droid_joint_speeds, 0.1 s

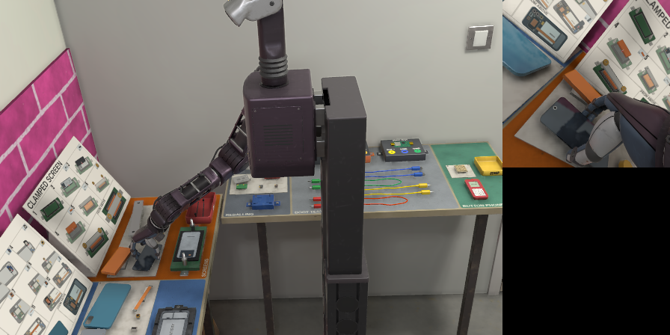R joints 22 22 -54 84 -3 -62 65, 481 -89 14, 0 0 -100, 99 -14 0, 53, tips 13 3 105, 20 69 106, 5 68 105, -8 33 50, -18 33 45. Torso joints 837. Base. Camera 0 1174 1072, 9 -85 -51, -100 -6 -8

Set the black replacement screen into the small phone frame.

[-0.02, 0.10, 0.04, 0.28, 0.06, -0.19, -0.05, 0.53, -0.004, 0.017, -0.002, 0.000, 0.000, 0.000, 0.000, 0.000, 0.000, -0.009, 0.009, -0.013, -0.001, 0.010, -0.006, 0.000, 0.000, 0.000, 0.00]
